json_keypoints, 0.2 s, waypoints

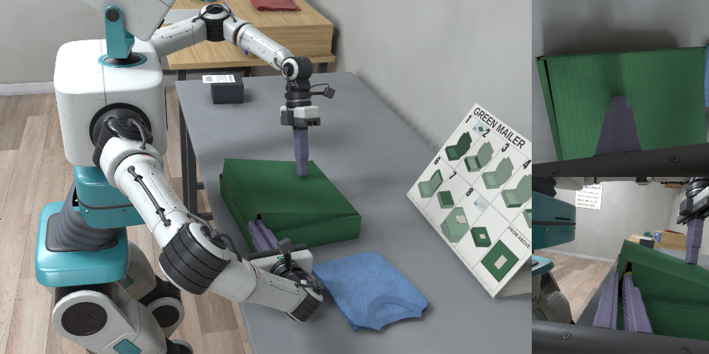R 320 -195 82, -9 100 -3, 100 9 -1, 7. L 493 4 96, 0 -35 -94, 17 -92 35, 0. Base. Camera 40 -1216 824, 24 83 -50, 96 -26 3
{"right": {"points": [330.2, -314.5, 84.8, 306.0, -196.2, 81.8, 333.1, -193.8, 81.5]}, "left": {"points": [492.4, 46.7, 208.3, 494.6, -4.8, 99.5, 491.1, 13.6, 92.5]}, "base": [0.0, 0.0, 0.000]}

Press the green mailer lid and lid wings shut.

{"right": {"points": [330.0, -315.1, 83.5, 304.9, -196.9, 80.1, 333.2, -194.4, 79.6]}, "left": {"points": [492.6, 46.8, 206.5, 494.5, -3.5, 97.0, 490.9, 15.4, 90.2]}}
